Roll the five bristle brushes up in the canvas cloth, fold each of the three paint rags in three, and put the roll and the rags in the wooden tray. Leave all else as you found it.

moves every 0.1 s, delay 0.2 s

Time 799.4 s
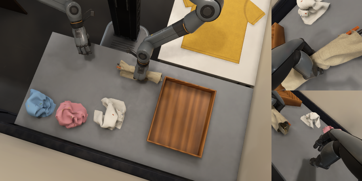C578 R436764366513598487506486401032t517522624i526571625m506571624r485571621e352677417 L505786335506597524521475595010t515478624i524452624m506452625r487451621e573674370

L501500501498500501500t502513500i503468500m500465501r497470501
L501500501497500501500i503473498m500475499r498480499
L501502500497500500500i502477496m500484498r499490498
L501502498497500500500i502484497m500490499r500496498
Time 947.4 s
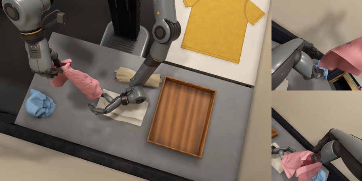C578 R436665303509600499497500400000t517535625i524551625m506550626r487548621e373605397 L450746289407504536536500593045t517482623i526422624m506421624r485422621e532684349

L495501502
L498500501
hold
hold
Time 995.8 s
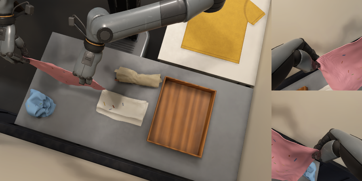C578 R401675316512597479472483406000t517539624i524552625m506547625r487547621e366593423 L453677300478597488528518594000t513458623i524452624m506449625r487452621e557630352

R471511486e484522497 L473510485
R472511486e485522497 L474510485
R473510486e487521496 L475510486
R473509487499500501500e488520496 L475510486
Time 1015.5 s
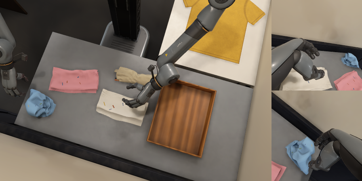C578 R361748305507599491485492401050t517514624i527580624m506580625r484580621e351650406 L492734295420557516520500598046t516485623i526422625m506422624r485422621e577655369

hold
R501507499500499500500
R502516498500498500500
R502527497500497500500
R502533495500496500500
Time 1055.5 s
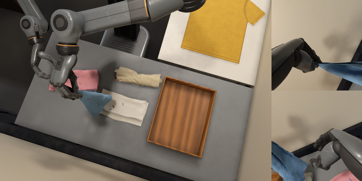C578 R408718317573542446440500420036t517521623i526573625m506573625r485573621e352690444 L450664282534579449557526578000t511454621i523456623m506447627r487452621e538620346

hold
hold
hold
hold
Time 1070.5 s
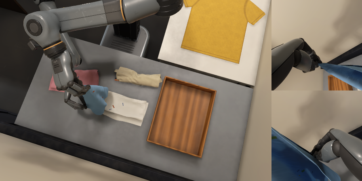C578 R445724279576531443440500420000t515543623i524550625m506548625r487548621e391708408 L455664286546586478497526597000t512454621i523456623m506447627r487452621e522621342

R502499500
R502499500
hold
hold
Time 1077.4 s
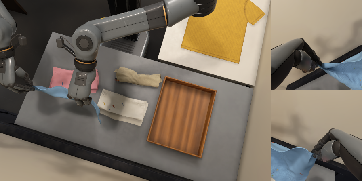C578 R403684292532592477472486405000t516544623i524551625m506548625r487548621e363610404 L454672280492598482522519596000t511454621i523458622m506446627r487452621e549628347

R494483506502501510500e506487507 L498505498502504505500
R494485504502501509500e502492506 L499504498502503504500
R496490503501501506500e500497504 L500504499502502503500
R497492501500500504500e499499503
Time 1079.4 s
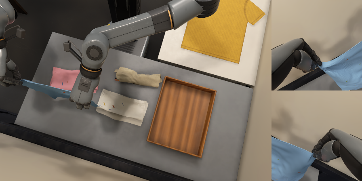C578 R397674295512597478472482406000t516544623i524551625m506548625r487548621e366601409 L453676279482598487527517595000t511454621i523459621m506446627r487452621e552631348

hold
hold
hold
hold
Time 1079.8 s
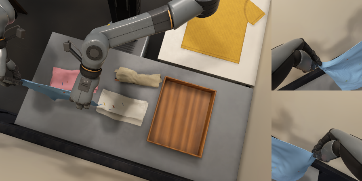C578 R397674295512597478472482406000t516544623i524551625m506548625r487548621e366601409 L453676279482598487527517595000t511454621i523459621m506446627r487452621e552631348

hold
hold
hold
hold
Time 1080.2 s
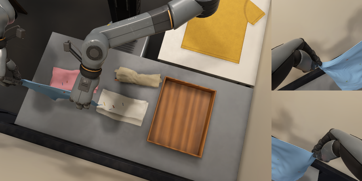C578 R397674295512597478472482406000t516544623i524551625m506548625r487548621e366601409 L453676279482598487527517595000t511454621i523459621m506446627r487452621e552631348

B502500500
B512500500
B525500500
B538500500
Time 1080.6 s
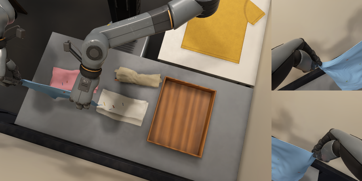C578 R397674295512597478472482406000t516544623i524551625m506548625r487548621e366601408 L453675279482597487527518595000t511454621i523459621m506446627r487452621e552631348

L498505492501501500500 B545500499
B547500499
B542500499
B533500500
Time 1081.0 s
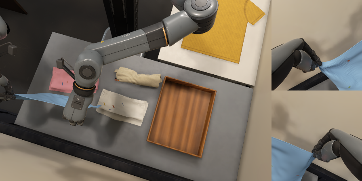C578 R392674278512597478472482406000t516544623i524551625m506548625r487548621e361601394 L448676262482597487528518594000t511454621i523459621m506446627r487452621e547631334

B519500500
hold
hold
hold
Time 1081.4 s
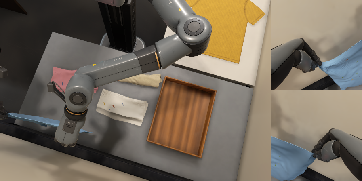C578 R387675265512597479472483405000t516544623i524551625m506548625r487548621e357601381 L443677248482598488528517594000t511454621i523459621m506446627r487452621e543631320

hold
hold
hold
hold
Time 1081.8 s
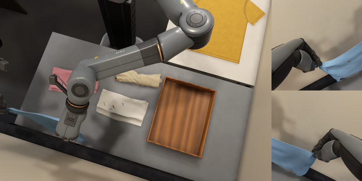C578 R389673269512597478472482406000t516544623i524551625m506548625r487548621e357601381 L445675252481597487528518594000t511454621i523459621m506446627r487452621e543631320

hold
hold
hold
hold
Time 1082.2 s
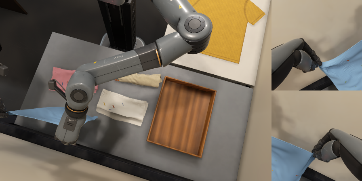C578 R388675267512597479472483406000t516544623i524551625m506548625r487548621e357601380 L444676250482598488528517594000t511454621i523459621m506446627r487452621e543631320

hold
R499502498
hold
hold
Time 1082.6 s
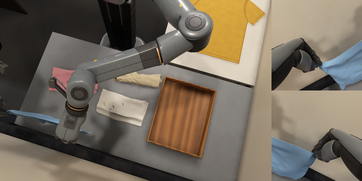C578 R388674267512597478472482406000t516544623i524551625m506548625r487548621e357601381 L444676251482597487528517594000t511454621i523459621m506446627r487452621e543631320

hold
hold
hold
hold
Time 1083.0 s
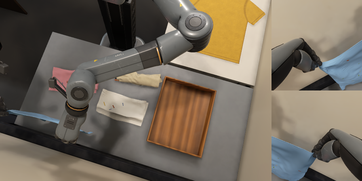C578 R388674268512597478472482406000t516544623i524551625m506548625r487548621e357601381 L444675251482597487528518594000t511454621i523459621m506446627r487452621e543631320

hold
hold
hold
hold
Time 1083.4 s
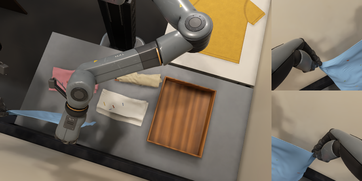C578 R388675267512597478472482406000t516544623i524551625m506548625r487548621e357601381 L444676251482597487528517594000t511454621i523459621m506446627r487452621e543631320

hold
hold
hold
hold
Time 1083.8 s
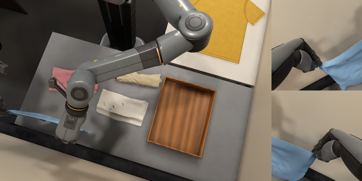C578 R388674267512597478472482406000t516544623i524551625m506548625r487548621e357601381 L444676251482597487528518594000t511454621i523459621m506446627r487452621e543631320

hold
hold
hold
hold
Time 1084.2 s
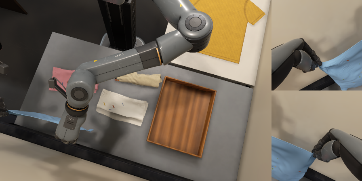C578 R388674267512597478472482406000t516544623i524551625m506548625r487548621e357601381 L444676251482597487528517594000t511454621i523459621m506446627r487452621e543631320

hold
hold
hold
hold
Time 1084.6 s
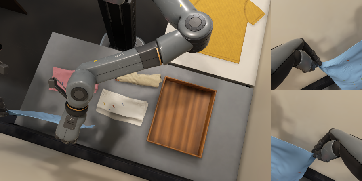C578 R388674267512597478472482406000t516544623i524551625m506548625r487548621e357601381 L444676251482597487528517594000t511454621i523459621m506446627r487452621e543631320

hold
hold
hold
hold
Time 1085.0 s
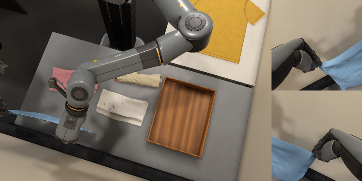C578 R388674267512597478472482406000t516544623i524551625m506548625r487548621e357601381 L444676251482597487528517594000t511454621i523459621m506446627r487452621e543631320

hold
hold
hold
hold
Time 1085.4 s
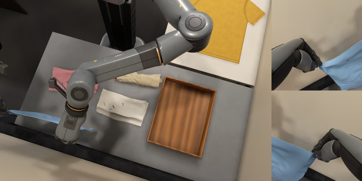C578 R388674267512597478472482406000t516544623i524551625m506548625r487548621e357601381 L444676251482597487528517594000t511454621i523459621m506446627r487452621e543631320

hold
hold
R498500500 L498501500
R495501500e495506501 L495502500
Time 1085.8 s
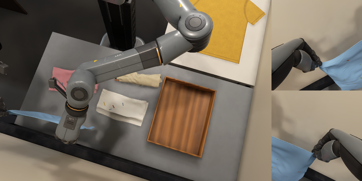C578 R388674267512597478472482406000t516544623i524551625m506548625r487548621e357601381 L444676251482597487528517594000t511454621i523459621m506446627r487452621e543631320

R489503499e490511502 L491504499
R485504499e488513503 L487505498
R483505499e488513503 L484506498
R482506499e492509503 L483506498
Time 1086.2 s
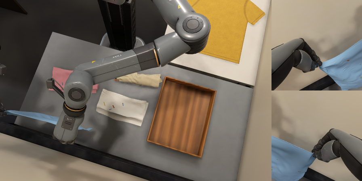C578 R385675267512597478472482406000t516544623i524551625m506548625r487548621e355604381 L441677250481597487528518594000t511454621i523459621m506446627r487452621e541632319

R482505498e495507502 L484506499
R483504499e493509502 L485506499
R484504499e491511503 L484505498
R483505499 L484506498
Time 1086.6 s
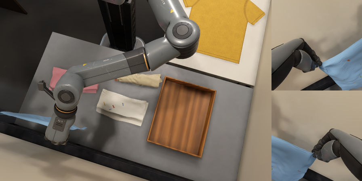C578 R377678266512597478472482406000t516544623i524551625m506548625r487548621e351608382 L434680250482598488528517594000t511453621i523459621m506446627r487452621e535633316

R482505499 L483506498
R482505499 L484506498
R484506499 L486507499
R487506500 L488508500
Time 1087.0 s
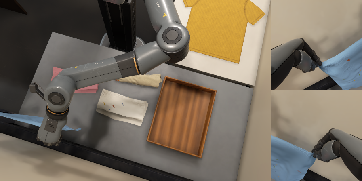C578 R370680265512597478472482405000t516544623i524551625m506548625r487548621e348612383 L427682248482598488528517594000t511453621i523459621m506446627r487452621e529635313

R491509501 L492510501
R495511502 L496512502
R498513504 L499514503
R501514506 L501514505
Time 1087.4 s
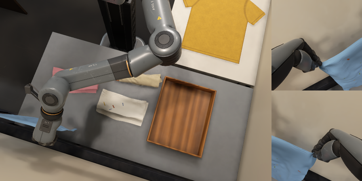C578 R365683265512597478472483405000t516544623i524551625m506548625r487548621e347614384 L422686249482598488528517594000t511453621i523459621m506446627r487452621e524638312

R503514508 L503514508
R504513511500500501500 L504513511e506503501
R504513514 L505512514e508502502
R504512515500500500500e494505509 L505512515e508504502
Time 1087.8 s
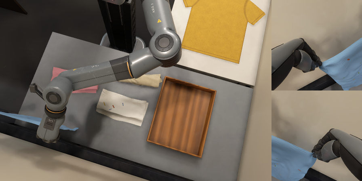C578 R365690268512597478472482406000t516544623i524551625m506548625r487548621e345617385 L422693251482598488528517594000t511453621i523459621m506446627r487452621e524641312

R504512516e494504509 L505513516e507505501
R505512515e494505508 L505512515
R505516516 L505515515
R505516515 L505516515
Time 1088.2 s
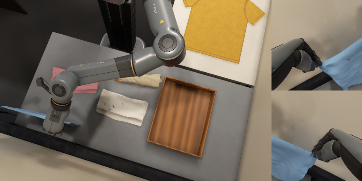C578 R367695275512597478472482406000t516544623i524551625m506548625r487548621e342620388 L424698258481597487528518594000t511453621i523459621m506446627r487452621e528642312

R504518516 L505518515
R504518516 L505518515
R504519516 L505519516
R505519515 L505519516
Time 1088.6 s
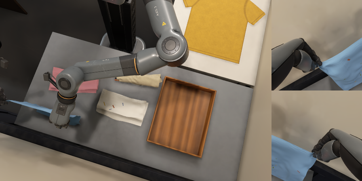C578 R369702281512597478472482406000t516544623i524551625m506548625r487548621e339624392 L426705264481597487528518594000t511453621i523459621m506446627r487452621e530646313

R505519515 L505519515
R504519515 L505519514e502507501
R504518514 L504518514
R504516513 L504516513
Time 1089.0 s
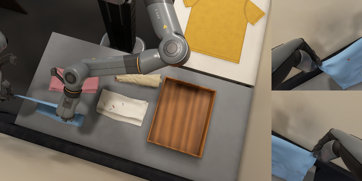C578 R371710287512597478472482406000t516544623i524551625m506548625r487548621e337629395 L428713270481597487528518594000t511453621i523459621m506446627r487452621e533651314

R503512510 L503513511
R502508507 L502508507
hold
R500501501 L501501500
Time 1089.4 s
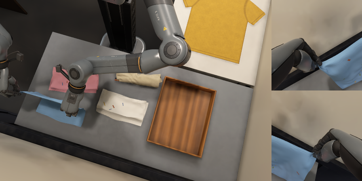C578 R373717293512597478472482406000t516544623i524551625m506548625r487548621e335633397 L430720276481597487528518594000t511453621i523459621m506446627r487452621e534654315

hold
hold
hold
hold
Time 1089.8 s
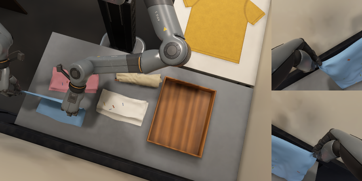C578 R373717293512597478472482406000t516544623i524551625m506548625r487548621e335634398 L430721277481597487528518594000t511453621i523459621m506446627r487452621e534654315

hold
hold
hold
hold
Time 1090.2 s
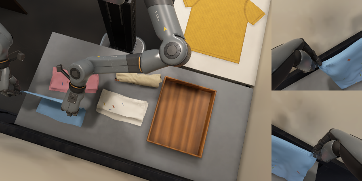C578 R373717293512597478472482406000t516544623i524551625m506548625r487548621e335634398 L430721277481597487528517594000t511453621i523459621m506446627r487452621e534654315

hold
hold
R500501504e501497500 L501501504
R501503509501501500500 L501502508
R502505514 L502504512500501500500
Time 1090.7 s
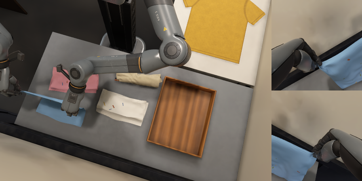C578 R373717293512597478472482406000t516544623i524551625m506548625r487548621e335634398 L430721276481597487528517594000t511453621i523459621m506446627r487452621e534654315

R503507518500501501500 L502505516
R503508520500501501500 L502506517500501499500
R502508518501501500500 L502507515500501499500
R500510509501501500500 L500509506
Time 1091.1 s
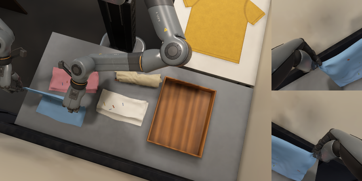C578 R374719299511597478471482406000t516544623i524551625m506548625r487548621e334634400 L431722281481597488529517594000t511453621i523459621m506446627r487452621e535656315

R497511498 L498511497500501500500e496503499
R495513489 L496513488e493503498
R495514484 L495514483e492505498
R494514483 L495514483
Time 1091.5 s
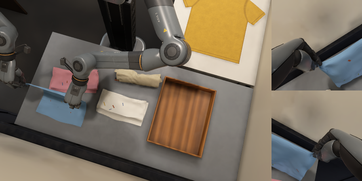C578 R374724303511597479470483406000t516544623i524551625m506548625r487548621e334636402 L431726285482598488530517594000t511453621i523459621m506446627r487452621e535658315

R494514485 L495514484
R494514485 L495514485
R495515485 L495515485
R495515485 L496515484
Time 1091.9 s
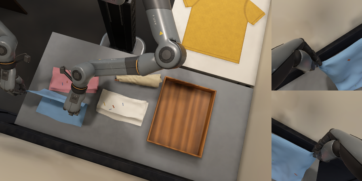C578 R371730296511597479470483406000t516544623i524551625m506548625r487548621e335640395 L428732277482598488530517594000t511453621i523459621m506446627r487452621e531661315

R495515485e505510485 L496515484
R495515485e505509485 L496515485
R494515486 L496516485
R494516487 L496516485
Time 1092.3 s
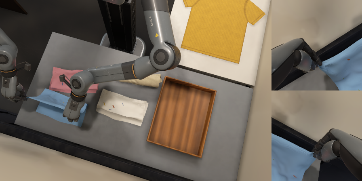C578 R369737289511597479470483406000t516544623i524551625m506548625r487548621e337645389 L426739271482598488531517594000t511453621i523459621m506446627r487452621e527665314

R494515486 L496515485e488507500
R495515486 L496515485e488506500
R495516486 L496516485e486508500
R495516486 L496517485
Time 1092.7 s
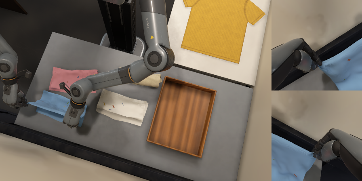C578 R367744283511597479470483406000t516544623i524551625m506548625r487548621e339650383 L424746264482598488530517594000t511453621i523459621m506446627r487452621e522669314

R494516486 L496516485
R495517488 L496516487
R495516489 L497516488
R496513492 L498513491
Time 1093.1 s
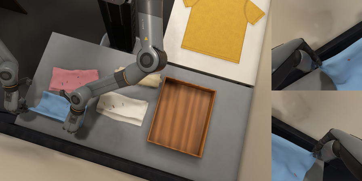C578 R365750277511597479470483406000t516544623i524551625m506548625r487548621e342657379 L422753258482598488531517594000t511453621i523459621m506446627r487452621e516673315

R498508495 L499508493
R499504498 L500504496
hold
hold
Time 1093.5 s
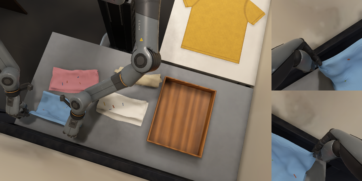C578 R364757272511597479470483406000t516544623i524551625m506548625r487548621e345664376 L420759253482598488531517594000t511453621i523459621m506446627r487452621e511677316

hold
hold
hold
R500502503 L502502502499500500500
R501504506499500500500 L503505506
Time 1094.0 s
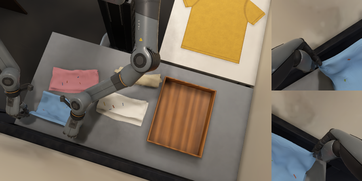C578 R363757272511597479470483406000t516544623i524551625m506548625r487548621e345664376 L420760253482598488530517594000t511453621i523459621m506446627r487452621e511677316

R503508509498500501500 L504508510498500501500
R503510512497500501500 L504510512497500501500
R504512515497500501500e497512512 L505512513497500501500
R504512515497500501500 L505512514498500501500
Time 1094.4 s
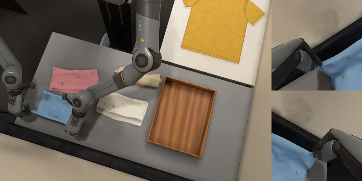C578 R365760275510597477470481407000t516544623i524551625m506548625r487548621e345667378 L421762256481597486530520593000t511453621i523459621m506446627r487452621e512679317

R504513514497500501500 L505513514497500501500e506508505
R504513514497500501500 L505513514497500501500
R504513515497500501500 L505513514497500501500
R504513515496500502500 L505512514496500501500
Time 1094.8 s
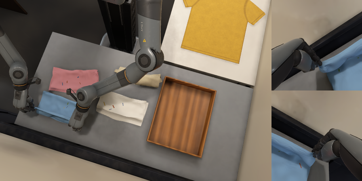C578 R366765280509596473470476408000t516544623i524551625m506548625r487548621e344672383 L423767262480596481530524592000t511453621i523459621m506446627r487452621e515684320

R504512515496500501500 L505513514496501501500
R504512515497499501500 L505513514496501501500
R504512514497499501500 L505512514497500501500
R505512514496500501500e501509509 L505512515497500501500
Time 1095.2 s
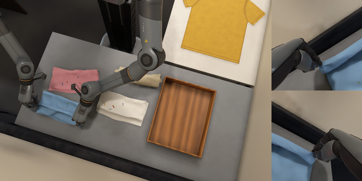C578 R368770287507594467470471409000t516544623i524551625m506548625r487548621e344679389 L425773268478595476530530591000t511453621i523459621m506446627r487452621e517689323

R505511515496500501500 L506512515497500501500
R505511516497500501500 L506512515497500501500e503507506
R504511515497500501500 L506511515497500501500
R504511515498500501500 L506511515497500501500
